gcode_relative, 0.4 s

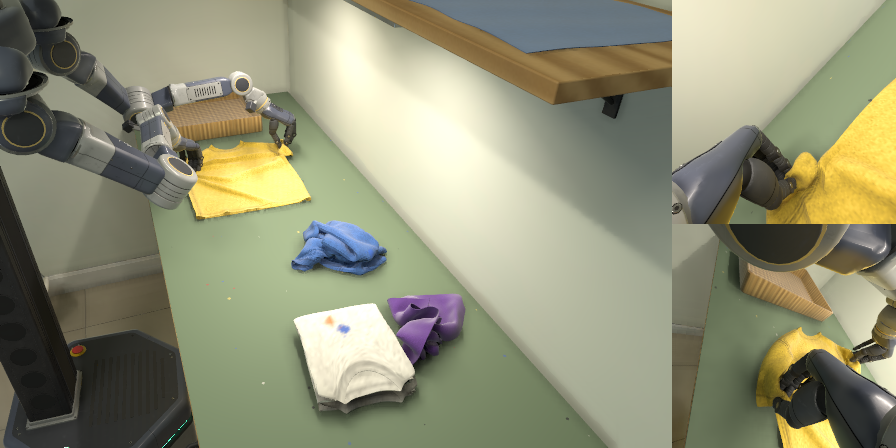R 335 252 807, 0 0 -100, 53 85 0, 6, tips 15 36 124, 20 57 126, 4 57 125, -13 59 123, -30 61 110. L 661 337 815, 7 -1 -100, -98 17 -7, 0, tips 15 -30 124, 20 -46 124, 3 -45 124, -12 -47 122, -28 -49 109. Base. Camera 353 -1200 1563, 25 79 -56, 96 -29 1

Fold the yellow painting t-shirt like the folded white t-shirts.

T1 G91 G1 X0.0 Y0.0 Z0.0 A0.0 B0.0 C0.0 S30.2
T1 M100 (thumb) -0.1 -3.6 0.0
T1 M100 (index) 0.3 3.9 -1.2
T1 M100 (middle) 0.0 3.4 -0.4
T1 M100 (ring) 0.7 3.7 -1.2
T1 M100 (little) 0.8 3.0 -0.9
